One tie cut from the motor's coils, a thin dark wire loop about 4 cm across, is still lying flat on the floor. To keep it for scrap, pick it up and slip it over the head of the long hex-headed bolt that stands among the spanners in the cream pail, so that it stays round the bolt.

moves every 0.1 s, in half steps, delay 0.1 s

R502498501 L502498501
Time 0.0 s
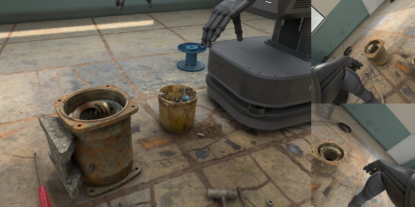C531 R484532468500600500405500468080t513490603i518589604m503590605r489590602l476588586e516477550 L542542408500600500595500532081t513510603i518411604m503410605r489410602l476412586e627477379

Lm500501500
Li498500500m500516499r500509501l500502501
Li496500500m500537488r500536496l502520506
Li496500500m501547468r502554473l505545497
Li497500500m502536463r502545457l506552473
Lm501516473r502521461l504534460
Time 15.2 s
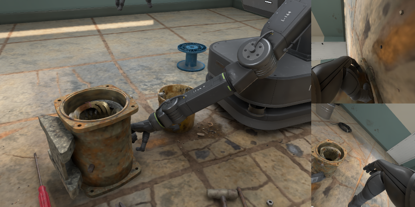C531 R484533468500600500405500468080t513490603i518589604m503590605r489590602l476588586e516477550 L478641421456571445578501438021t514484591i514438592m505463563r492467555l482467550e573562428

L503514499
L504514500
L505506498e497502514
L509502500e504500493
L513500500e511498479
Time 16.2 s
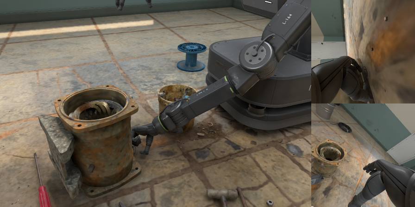C531 R484533468500600500405500468080t513490603i518589604m503590605r489590602l476588586e516477550 L482645422457572445579500438021t514484591i514438592m505463563r492467555l482467550e576564427

L511500501
hold
hold
hold
L506496494505498496500
L514498487507496490500
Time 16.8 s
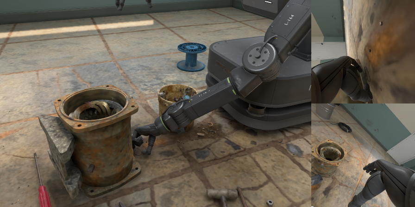C531 R484533468500600500405500468080t513490603i518589604m503590605r489590602l476588586e516477550 L484645422457572445579500438021t514484591i514438592m505463563r492466555l482467550e577564425

L520500483510494485500
L522504484511494483500
L516506488510496485500
L508506493508498486500
L504508497
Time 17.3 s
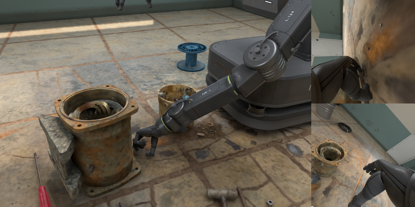C531 R484533468500600500405500468080t513490603i518589604m503590605r489590602l476588586e516477550 L488646419467579449581496441021t514484591i514438592m505463563r492467555l482467550e575560419

L501506498
hold
hold
hold
L505500498503498499500
L511500497503496499500
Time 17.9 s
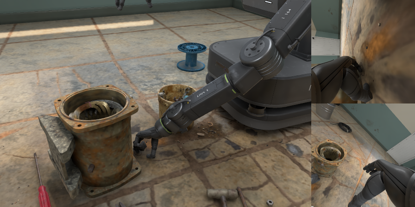C531 R484533468500600500405500468080t513490603i518589604m503590605r489590602l476588586e516477550 L488647419468581450581495441021t514484591i514438592m505463563r492467555l482467550e574559420

L519500494504492497500
L525500491504490497500
L532500487506488497500
L537500486507486495500i500501500
L543500482510482494500
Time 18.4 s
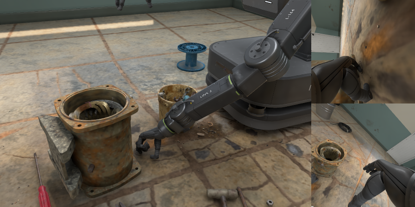C531 R484533468500600500405500468080t513490603i518589604m503590605r489590602l476588586e516477550 L492647417473583451584495446021t514484591i513437592m505463563r492467555l482467550e577559414

L549500481511480492500i500502500
L552500478513480493500
L554500479513480493500
L551500480512480495500
L549500481510480494500
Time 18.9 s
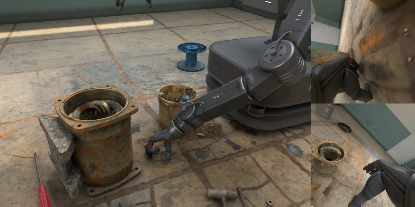C531 R484533468500600500405500468080t513490603i518589604m503590605r489590602l476588586e516477550 L502647414483588455590495458021t514484591i514438592m505463563r492467555l482467550e585558406

L542500484509482496500
L534498487508486498500
L523492492505492498500
L512484495i500501499
L501480498503494499500i500500499
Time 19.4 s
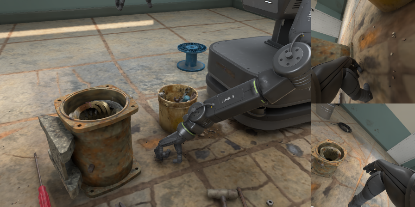C531 R484533468500600500405500468080t513490603i518589604m503590605r489590602l476588586e516477550 L510647411490591459594495467020t514484591i514439592m505463563r492467555l482467550e590557401

L498484499505490498500i500499500
L496484500513480498500
L496482498517472498500
L494478499520466497500
L494478499521462500500
